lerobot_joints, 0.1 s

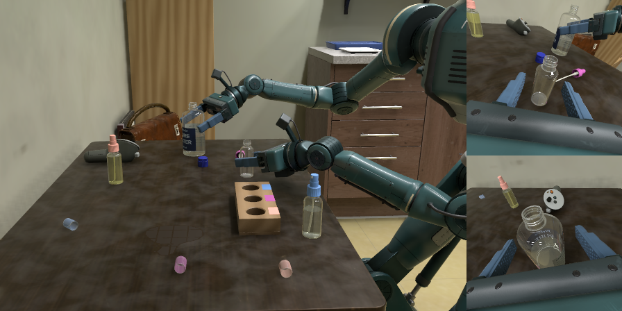R joints 16 51 -6 90 73 -39 156, 600 -405 817, 86 29 -42, 32 -95 1, 100. L joints 22 -3 -47 89 -160 31 -6, 497 -182 773, 59 -76 -25, -79 -61 -1, 62. Torso joints 266. Base. Camera 773 872 1111, -21 -93 -29, -98 22 0
{"right_j1.pos": 16.2, "right_j2.pos": 50.7, "right_j3.pos": -5.7, "right_j4.pos": 89.8, "right_j5.pos": 73.1, "right_j6.pos": -39.3, "right_j7.pos": 156.3, "right_grip.pos": 91, "left_j1.pos": 21.8, "left_j2.pos": -3.5, "left_j3.pos": -46.5, "left_j4.pos": 89.1, "left_j5.pos": -160.5, "left_j6.pos": 31.1, "left_j7.pos": -5.8, "left_grip.pos": 56, "t1.pos": 266.0, "forward.pos": 0.0, "left.pos": 0.0, "turn_left.pos": 0.0}

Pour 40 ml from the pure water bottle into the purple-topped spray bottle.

{"right_j1.pos": 19.1, "right_j2.pos": 48.7, "right_j3.pos": -7.7, "right_j4.pos": 87.1, "right_j5.pos": 71.9, "right_j6.pos": -39.3, "right_j7.pos": 155.4, "right_grip.pos": 91, "left_j1.pos": 22.6, "left_j2.pos": -4.5, "left_j3.pos": -46.7, "left_j4.pos": 86.8, "left_j5.pos": -160.4, "left_j6.pos": 30.0, "left_j7.pos": -6.1, "left_grip.pos": 56, "t1.pos": 266.0, "forward.pos": 0.1, "left.pos": 0.2, "turn_left.pos": 0.0}
